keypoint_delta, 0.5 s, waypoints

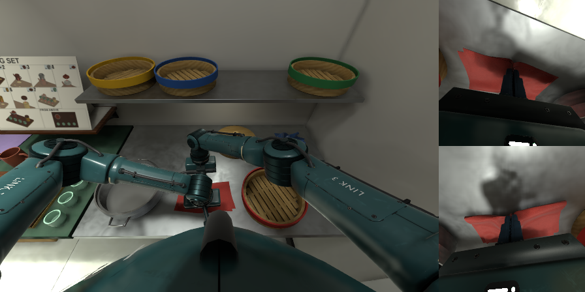R -67 582 353, 2 98 -22, 100 0 9, 2. L -55 578 258, -1 98 22, -100 0 -8, 2. Base. Head 0 46. Camera 611, 0 72 70, 100 0 0

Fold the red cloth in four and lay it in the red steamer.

R500510500504499499495499498 L499508499507501502498500502 B500500500 E501500
